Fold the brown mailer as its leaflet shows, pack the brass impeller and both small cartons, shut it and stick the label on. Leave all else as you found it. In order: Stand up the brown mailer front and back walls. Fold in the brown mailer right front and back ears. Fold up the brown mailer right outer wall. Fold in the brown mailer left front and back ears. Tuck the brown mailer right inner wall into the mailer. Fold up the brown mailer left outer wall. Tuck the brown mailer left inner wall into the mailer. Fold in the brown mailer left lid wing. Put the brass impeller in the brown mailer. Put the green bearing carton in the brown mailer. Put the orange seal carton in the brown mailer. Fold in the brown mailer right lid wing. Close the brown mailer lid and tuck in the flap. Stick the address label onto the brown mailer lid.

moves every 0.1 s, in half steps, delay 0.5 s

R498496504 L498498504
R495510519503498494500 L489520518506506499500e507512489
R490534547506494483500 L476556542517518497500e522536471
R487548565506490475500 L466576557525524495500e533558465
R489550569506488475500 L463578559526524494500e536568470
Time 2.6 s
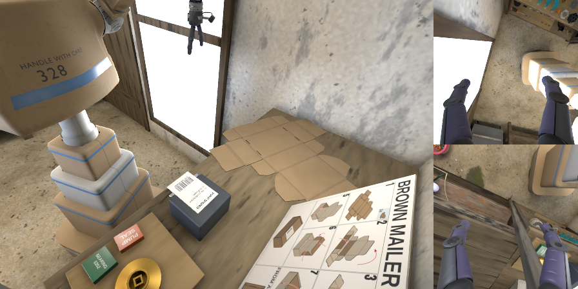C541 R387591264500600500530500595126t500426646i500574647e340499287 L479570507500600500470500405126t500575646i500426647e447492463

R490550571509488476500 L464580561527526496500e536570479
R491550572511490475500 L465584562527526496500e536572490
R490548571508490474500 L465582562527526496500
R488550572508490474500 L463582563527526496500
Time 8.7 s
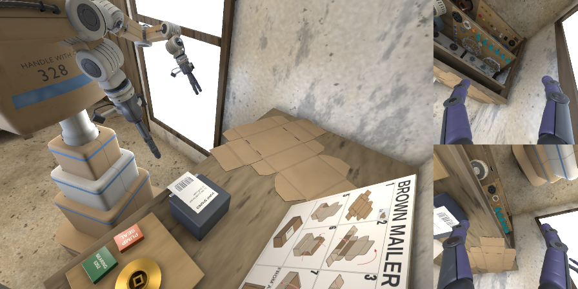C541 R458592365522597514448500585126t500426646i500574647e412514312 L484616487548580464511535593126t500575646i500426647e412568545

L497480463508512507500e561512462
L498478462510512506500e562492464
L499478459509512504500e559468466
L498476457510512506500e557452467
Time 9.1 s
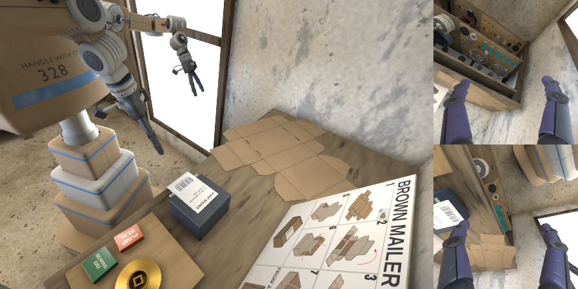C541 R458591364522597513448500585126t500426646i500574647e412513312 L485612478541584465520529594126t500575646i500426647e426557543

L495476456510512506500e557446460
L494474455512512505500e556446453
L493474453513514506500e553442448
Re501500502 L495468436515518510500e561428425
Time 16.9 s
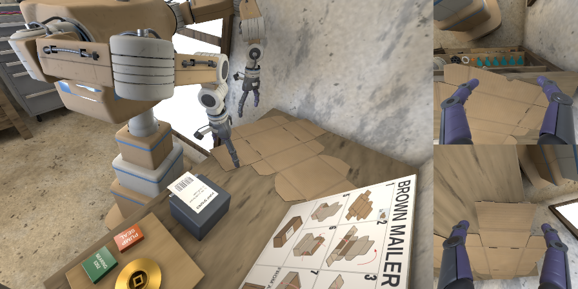C541 R514618381523597513451500587126t500425646i500574647e471530331 L541612442507600495564500577099t500561646i500446647e526520494

Lt500491500i500504500
Lt500491500
Lt500492500
Lt500501500i500504500
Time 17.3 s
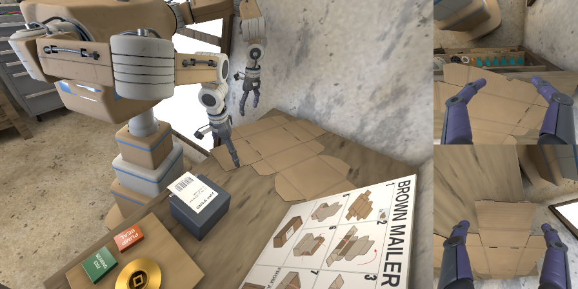C541 R514618381523597513451500587126t500425646i500574647e471530331 L541612442507600495564500577075t500552646i500460647e526520494

Lt500492499i500517497
R497510499 Lt500494499i500507499
R497532499 Lt500483497i500518496
R497536499 Lt500501500i500490501
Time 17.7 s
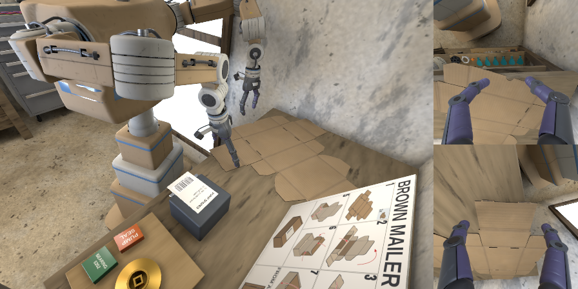C541 R514618381523597513451500587126t500425646i500574647e471530331 L541612442507600495564500577061t500541646i500463647e526520494

R499526498 Lt500504501
R497514499500500500500
Li500494501
Rt500501500
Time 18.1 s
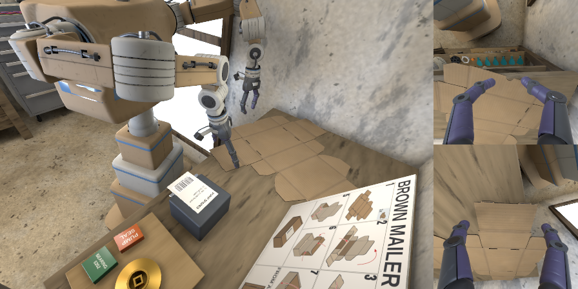C541 R514622381523597513451500587126t500425646i500574647e472533331 L541612442507600495564500577042t500533645i500475645e526520494

hold
Rt500503500i500499500
R497498499t500513500i500488500
R498496501t500514501
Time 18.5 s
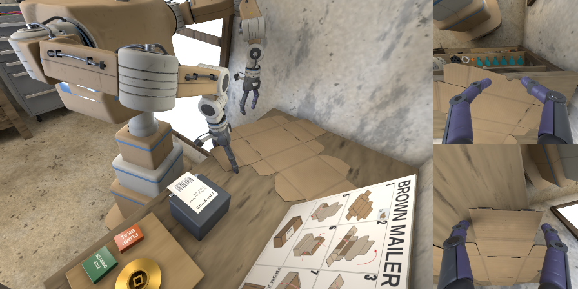C541 R514625381523597512451501587126t500424646i500574647e472535331 L541612442507600495564500577056t500537646i500464647e526520494

Rt500514501i500489500
R497498502t500507502i500501500
Rt500504503i500493503
Ri500492503
Rt500505502i500490502
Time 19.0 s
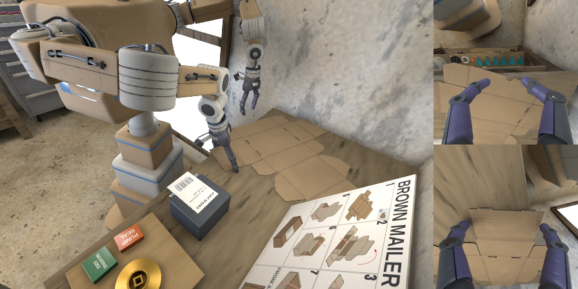C541 R515625381523597512451501587118t500431645i500566647e472535331 L541612442507600495564500577056t500537646i500464647e526520494

Rt500506501
hold
Ri500492501
Rt500506501
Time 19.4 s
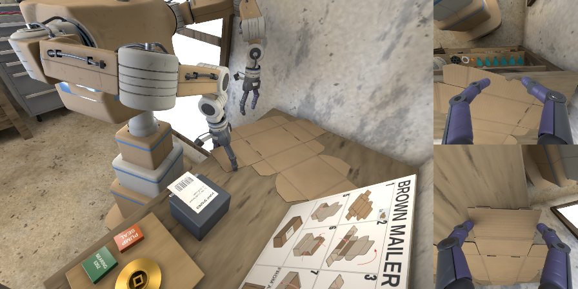C541 R515625381523597512451501587114t500433646i500564648e472535331 L541612442507600495564500577056t500537646i500464647e526520494

R492502493501494502500 L496516500
R485502483501486502500 L496546500
R480502474501482502500 L498546501
R479502473501482502500 L498520501
R484502472500482500500t500506501i500491501 L497500499
R493502472500482500500
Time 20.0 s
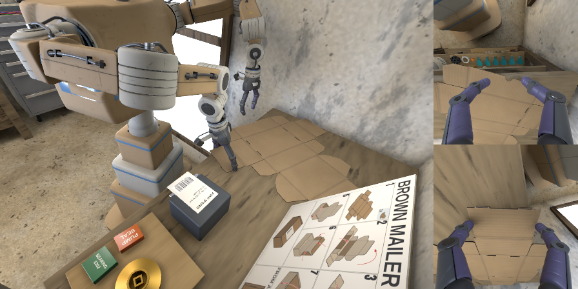C541 R514625381523597512450501587112t500434646i500562647e472535331 L541613442506600495564500577056t500537646i500464647e526521494

R505502474501482502500
R517502474501480502500t500506501i500492501 L498498501
R524500474500480500500
R530502471500482500500
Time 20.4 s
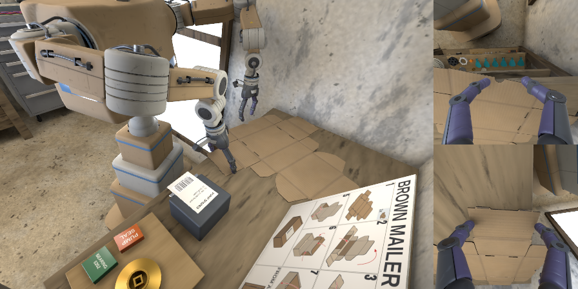C541 R511625376521597515439501579109t500435646i500561647e468534325 L541620442506600495564500577056t500537646i500464647e527525493

R522504478500486500500t500504500i500489501
R508504490t500505500i500488501
Rt500505501i500486501
Rt500505501i500484501
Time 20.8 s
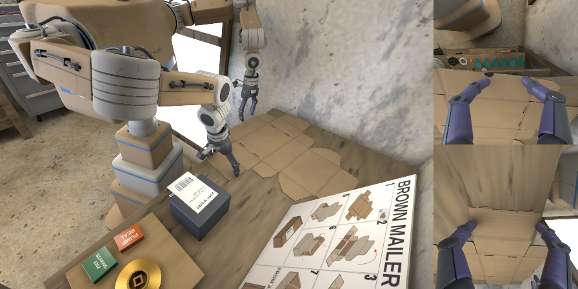C541 R515624370518597518428500570104t500440647i500560647e467534322 L541620442507600495564500577056t500537646i500464647e527526493

Rt500506501i500483501
R500504496500498500500t500507501i500482501
R502504492500494500500t500508501i500480501
R501504490498490501500t500510501i500479501e505494509
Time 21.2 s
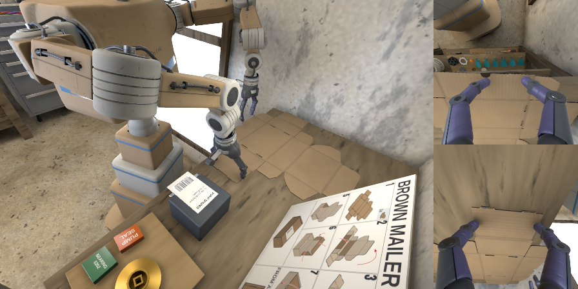C541 R518624368517596520424500565100t500443647i500559647e467534323 L541620442507600495564500577056t500537646i500464647e527526493

R500504488498488501500
hold
R497504495
R498504497500498500500
hold
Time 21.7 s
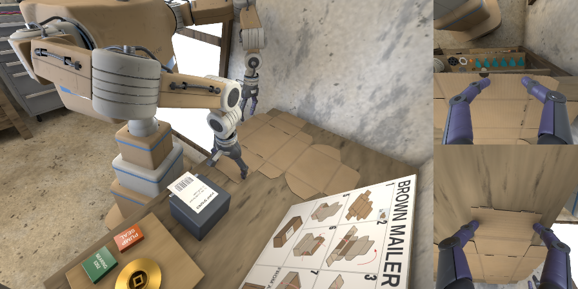C541 R519624367516597520422500562099t500442647i500558647e467533323 L541620442507600495564500577056t500537646i500464647e527526493

R497498499500500500500
hold
hold
hold
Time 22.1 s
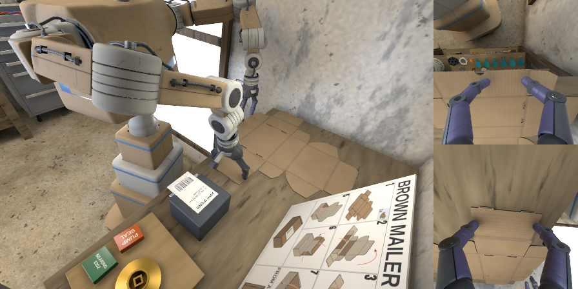C541 R519624366516596521420500560099t500442647i500558647e467533323 L541620442507600495564500577056t500537646i500464647e527526493

hold
R498498501
hold
hold
hold
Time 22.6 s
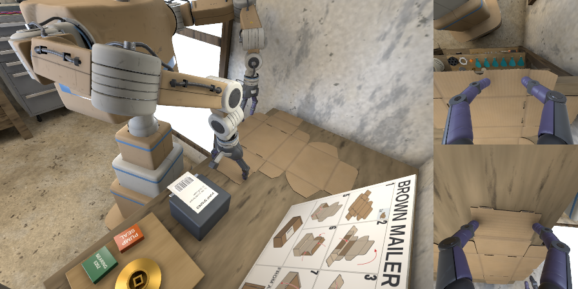C541 R519624366516596521420500560099t500442647i500557647e467532323 L541620442507600495564500577056t500537646i500464647e527526493

hold
Rt500504501i500490502
Rt500493500i500505501
Rt500491500i500513500
Rt500488499i500515499
Rt500489498i500514498
Rt500492497i500506498
Rt500498499i500500499
Rt500502500i500498500
Rt500503501
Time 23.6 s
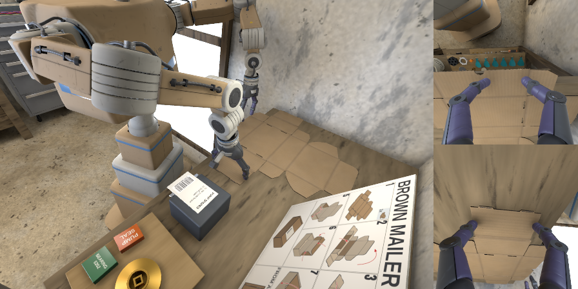C541 R519624366516596521420500560112t500435647i500563648e467532323 L541620442507600495564500577056t500537646i500464647e527526493

hold
hold
R502462496506508494500t500509500i500491500
R508432493515514489500t500512500i500488500
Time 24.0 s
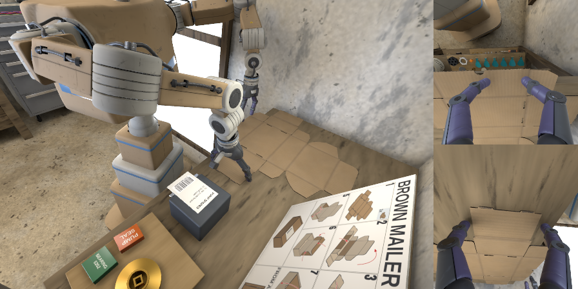C541 R519624366516596521420500560126t500428645i500571646e467532323 L541620442507600495564500577056t500537646i500464647e527526493

R507430489520510483500t500511500i500488500
R505444485525502479500t500507500i500489500
R505452481528500477500t500505500i500488500
R508462482529502478500t500504500i500488500
R512472484529508490500t500505500i500488500
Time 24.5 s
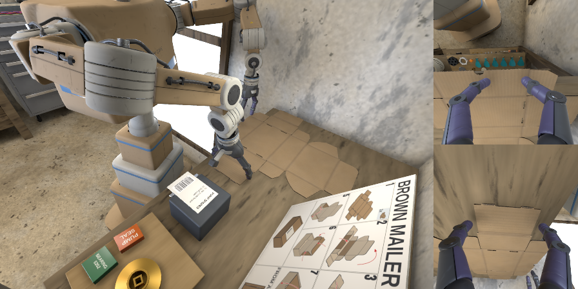C541 R520617365521595525423500564110t500437646i500563647e463530319 L541620442507600495564500577056t500537646i500464647e527525493

R514484487530514503500t500507500i500488500 L498500501
R517494490528516509500t500508500i500488500 L499510503
R518498492529518511500t500509500i500488500 L499520503
R518498492529520511500t500508500i500489500 L499518503
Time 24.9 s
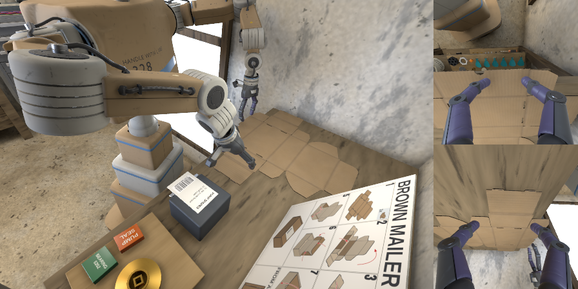C541 R522606362536583542425500566088t500445646i500549647e450532306 L541620442507600495564500577056t500537646i500464647e527526493

R517500490529520513500t500508500i500495500 L497514502
R518500492528518512500t500510500i500495500 L497510502
R518502492529518511500t500512500 L496512505
R518500492529520511500t500503500i500494499 L496514505
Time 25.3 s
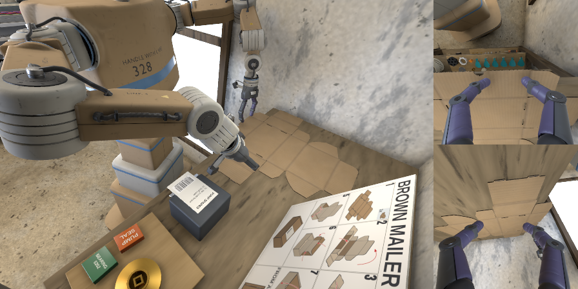C541 R526604359538574555433481572066t500454646i500536647e447537304 L541622442507600495564500577056t500537646i500464647e528527493

R518500492528520512500t500512497i500479494 L496514505i500498501
R518500492528518512500t500504499i500495499
R518500492528518512500t500515497i500485495
R517500493529520511500t500498502i500511503
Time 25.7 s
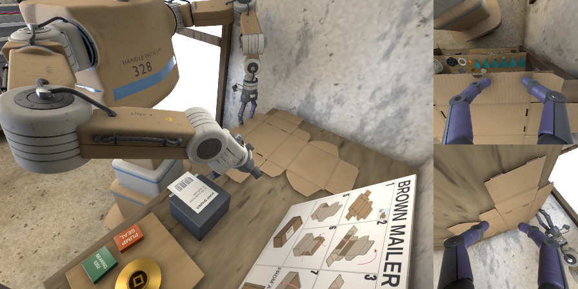C541 R531605357540565565447458574047t500465646i500529647e448543304 L541625442507600494564500577055t500537646i500465646e528529493

R518502494529520511500 Li500498501
R519500493529520511500
R519500493528518512500i500506501
R518500492528518512500
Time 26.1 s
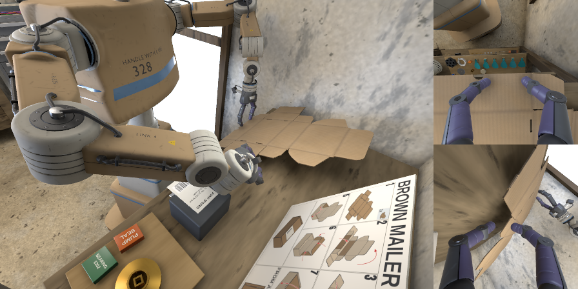C541 R536605355545553572465436568022t500477644i500515643e448549305 L541627442506600494564500577055t500537646i500465646e528530493

R517500493528520512500 Li500497501
R517500493529520511500
R517500493528520509500
R518500494528520512500
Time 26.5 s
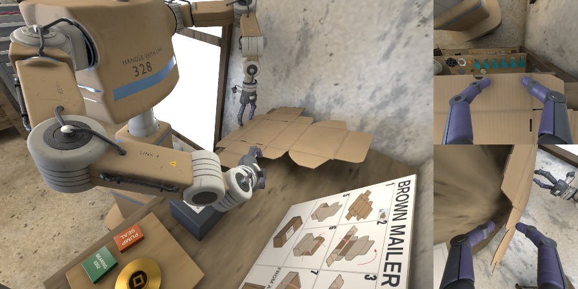C541 R540606353550542576479421558039t500471646i500527647e448557307 L541626442506600494564500577055t500537646i500465646e528530493

R518500494525518511500
R510500497517512506500
Li500497501
hold
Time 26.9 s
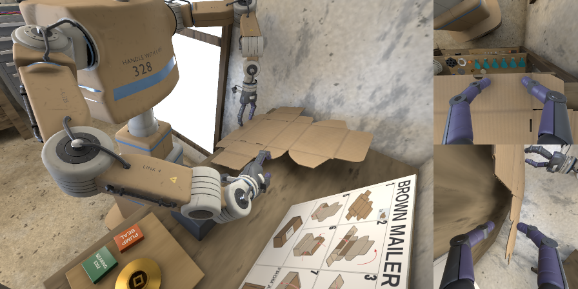C541 R545606351558530576494409541040t500471646i500528647e448564309 L541626442506600494564500577056t500537646i500465647e528530493

Li500496501
hold
hold
R498496504
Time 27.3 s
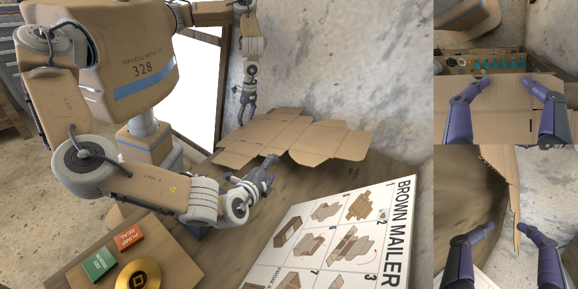C541 R547607350563524574502404529040t500471646i500528647e448568311 L541627442506600494564500577056t500537646i500465647e528530493

hold
hold
R507492535
R520490567
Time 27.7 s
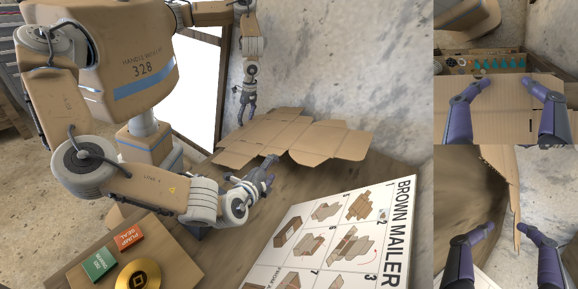C541 R547607350563524574502404529040t500471646i500528647e448568311 L541626442506600494564500577056t500537646i500464647e528530493

R530492571
R534496561
R538498557
R540500553
R539500551 Li500496500
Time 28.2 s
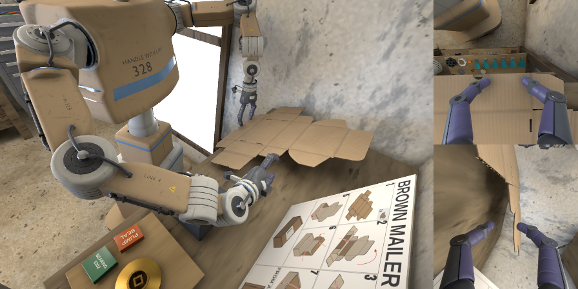C541 R549606355563524574502404529040t500471646i500528647e449569312 L541626442506600494564500577056t500537646i500464647e528530493

R536498546
R522498529
R504498511
hold
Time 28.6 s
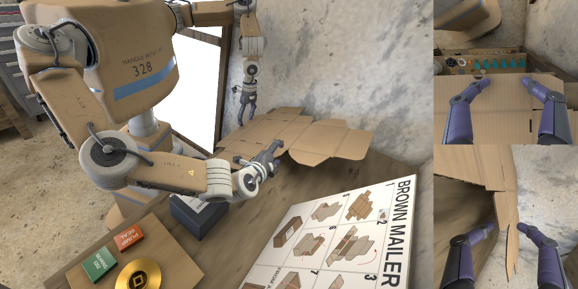C541 R557606368563524574502404529040t500471646i500528647e458570321 L541627442506600494564500577056t500537646i500464647e528530493

Li500497501
hold
hold
R496496500
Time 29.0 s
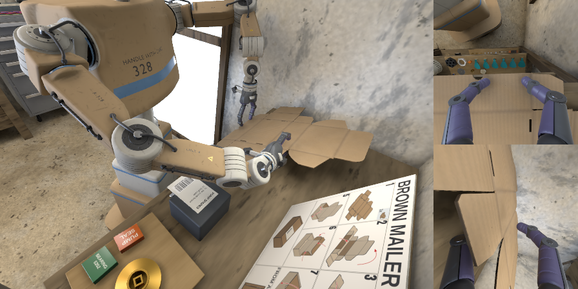C541 R564606376563524574502404529040t500471646i500528647e463569327 L541627442506600494564500577057t500536646i500463646e528530493

R495496499
hold
Li500497501
hold
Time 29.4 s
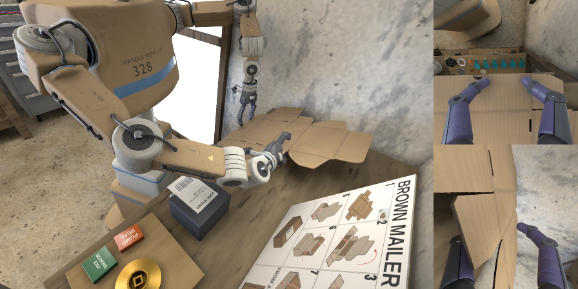C541 R564606376563524574502404529040t500471646i500528647e463570327 L541627442507600494564500577057t500537646i500464646e528530493

hold
R502506499 L502472496499500498500
R504518495 L508446490497500495500
R504520495 L517450481489500485500i500501500
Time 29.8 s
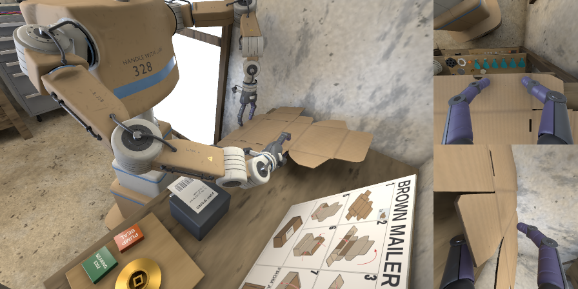C541 R563606376563524574502404529040t500471646i500528647e463570327 L541627442506600494564500577057t500537646i500464646e528530493

R502518496t500501499 L523472473482500478500
L529486467479502475500i500503500
R497500499 L531492466479502475500
L531494466479500475500
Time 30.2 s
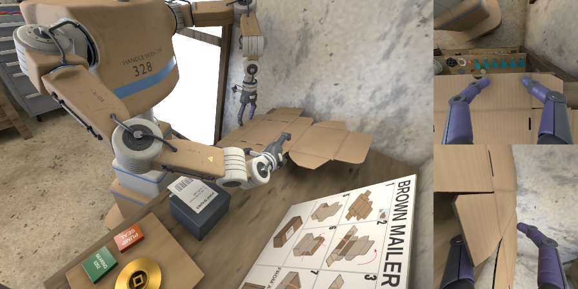C541 R564608375563524574502404529040t500471647i500528647e464570329 L542623442507600493564500577059t500537646i500462647e528527494

Rt500501500 L529498469479500475500e503518510
L521504476483500482500e502516508
L516508484488500488500
L508514490
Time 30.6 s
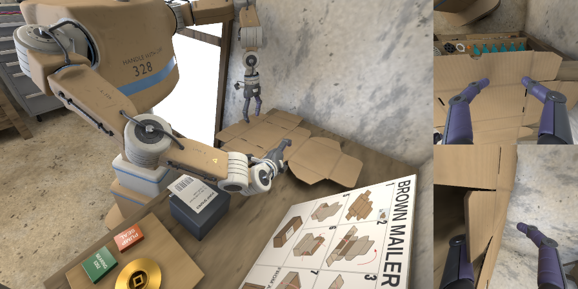C541 R565612374563524574502404529040t500471646i500528647e466570333 L548617435523595481565500576057t500537646i500463647e528527497

Rt500502500 L501518497
L497520499
L496522500i500500499
L497524502
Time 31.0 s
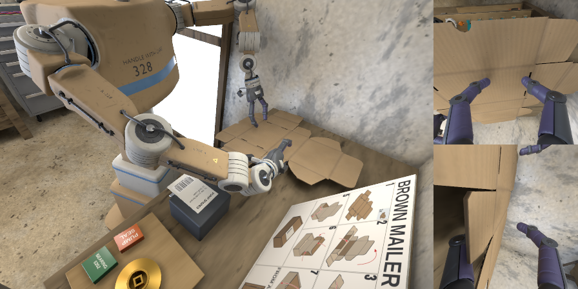C541 R566612374563524574502404529040t500471646i500528647e466570333 L555618428536588469565500576056t500537646i500464647e528530498

L498526504
L496526505
Li500499501
Rt500506499
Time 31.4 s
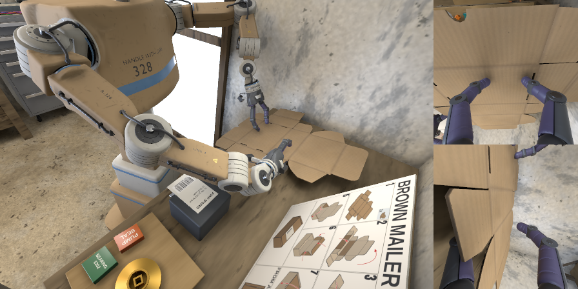C541 R565612374563524574502404529040t500471646i500528647e466570333 L556622427538586467565501576055t500537646i500465647e529533498

Rt500506498 Li500499502
R498494504497498499500t500507498
R495496507489496493500t500508498 Lt500499501
R494498510481494483500 Li500499503
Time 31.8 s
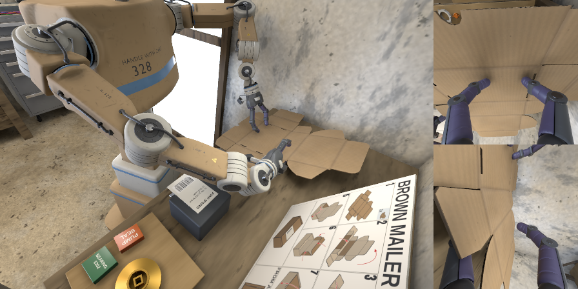C541 R565612374563524574502404529043t500468647i500528647e467570334 L556623427539586467564500577056t500537646i500464645e529534498

R493498511479492480500t500508498
R492496514477490481500t500508498
R490496515477490481500t500508498 Li500498503
R490498515476490479500t500508499
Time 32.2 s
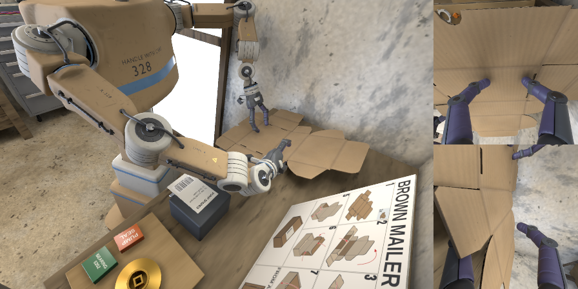C541 R565612374563525574500405531042t500469646i500528647e466570333 L556623427539586467564500576056t500537646i500464645e529534498

R491498517476490479500t500508499
R493496516477490481500t500508499 Li500497502
R493496516477490481500
R491496517477490481500 Lt500498501i500496502
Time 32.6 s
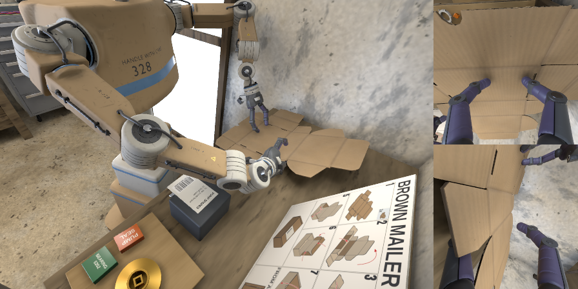C541 R564612376562528573485412546041t500470646i500528647e465569330 L556623427539586467565500576056t500537646i500465646e529535498

R491498517477490481500e500486493
R491498517476490479500
R488494516477488481500 Li500496502
R484492516477488481500
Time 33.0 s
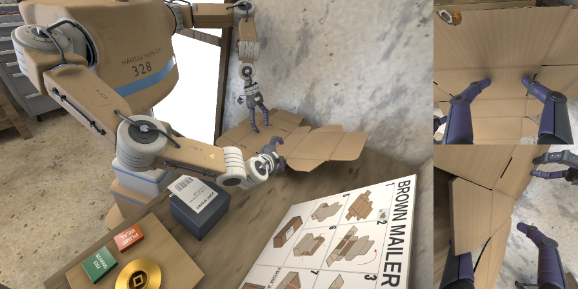C541 R563613378561531573469425559040t500471646i500528647e464568328 L556623427539586466565501576055t500537646i500465647e529535498

R484490516476488482500 Lt500499500
R484492516477488484500
R484492516478488483500
R484492516478488483500
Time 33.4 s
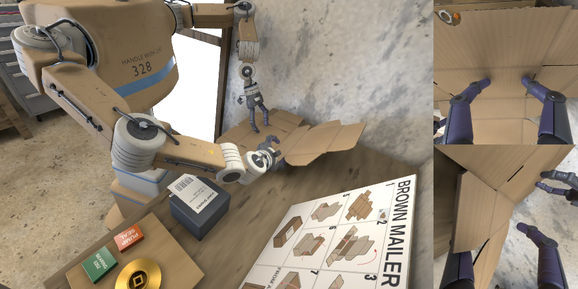C541 R561613380561535571454442568039t500472646i500528647e464565326 L556623427539586467565500576055t500536647i500465647e529535498

R485492514478488485500 Li500495502
R485494514478486485500 Li500495501
R482496513479486484500t500505499
R482498513479486484500 Lt500499499
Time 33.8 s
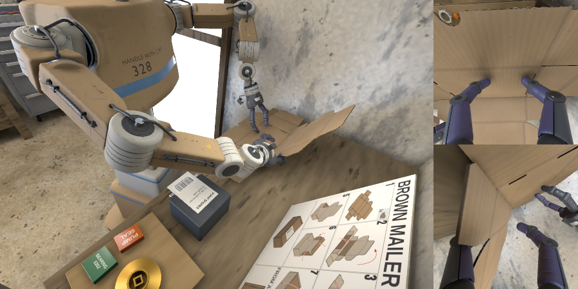C541 R558612382560539570442462572039t500472646i500528647e463562323 L556623427539586467565500576055t500536646i500465647e529535498

R484498512478486485500
R484498512478488485500t500504499 Lt500499500
R482500513481488483500
R481502511483486482500
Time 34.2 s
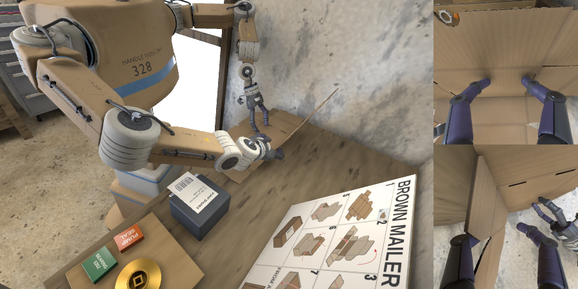C541 R555612384559543568432482570038t500473646i500528647e463558321 L556623427539586467565501576055t500536646i500464647e529535498

R483504510485486483500t500503499
R483506510485486483500e503492501
R481506511483486482500
R482506513484488484500
